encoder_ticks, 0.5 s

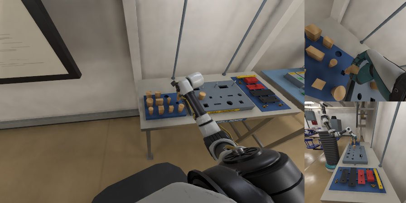R joints 16 31 96 19 -77 19, 515 -430 104, 0 0 -100, 96 -29 0, 22, tips 15 26 124, 24 62 126, 7 63 125, -10 40 61, -21 40 55. Torso joints 448. Base. Head -23 49. Camera 64 -36 672, 61 -25 -75, -39 -92 0
2236,2398,3141,2267,1176,2268,22,15,26,124,24,62,126,7,63,125,-10,40,61,-21,40,55,448,0,0,2048,1788,2602

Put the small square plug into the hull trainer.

2212,2634,3123,2496,1225,2284,7,17,44,119,23,52,122,6,55,122,-10,41,57,-21,41,52,448,0,0,2048,1790,2603
